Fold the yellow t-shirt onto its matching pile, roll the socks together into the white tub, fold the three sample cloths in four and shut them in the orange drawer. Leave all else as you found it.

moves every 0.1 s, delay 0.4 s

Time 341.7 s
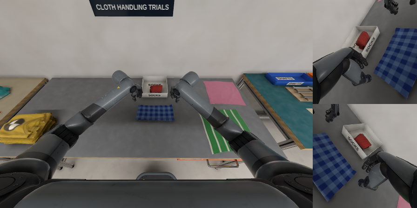C552 R540636367505599485469516594034t517522623i526572625m506572625r485572621e593603278 L473641370491599486451483415030t517476624i526430625m506430625r485429621e417597282 E500552

R519493487502491502500 L502503491502517497500
R519493487502491501500 L502504491502517497500
R520494487502491501500 L502504492501517498500
R521494487502490502500 L502505492501517498500
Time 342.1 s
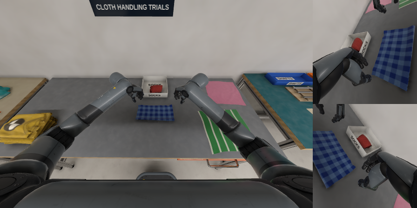C552 R547634363505599489458512590034t517522623i526572625m506572625r485572621e601603271 L474642367492599491432488428030t517476624i526430625m506429625r485429621e414596280 E500552

R521494487501490502500 L503507492501516498500
R521493487501491501500 L503510492501516498500
R521493487502491501500 L502511492500516498500
R521494487501490502500 L502513492500516498500
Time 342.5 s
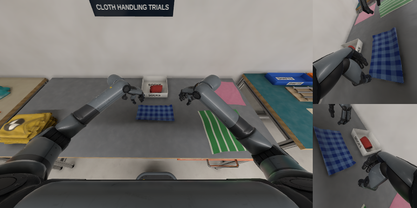C552 R555631357505600494446508584034t517522623i526572625m506572625r485572621e609601263 L475643364494600496415493448030t517476624i526430625m506429625r485429621e412595279 E500552

R521495487500491502500 L503514492500515498500
R520495489501492501500 L503514493500513498500
R519495490501492501500 L503513494500512498500
R517495490500492501500 L503513494500511499500
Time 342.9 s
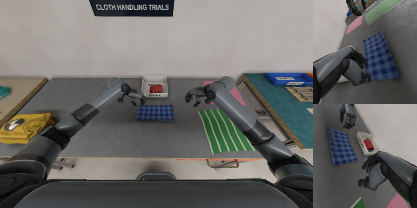C552 R564628352503600497435504575034t517522623i526572625m506572625r485572621e615597256 L476647361496600499405496470030t517476624i526430625m506429625r485429621e412595279 E500552

R515496491500493501500 L502511495500510499500
R513497493500495500500 L502509496500509499500
R508498496500497500500 L501506497
hold
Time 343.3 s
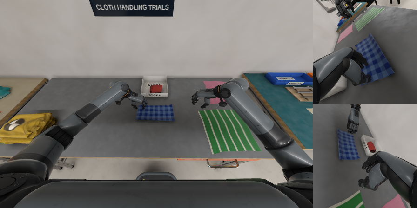C552 R573626347501600500425501566034t517522623i526572625m506572625r485572621e620594250 L477653357499600500400499490030t517476624i526430625m506429625r485429621e414596280 E500552

L499500500500500500500
hold
L500500500
L499503500
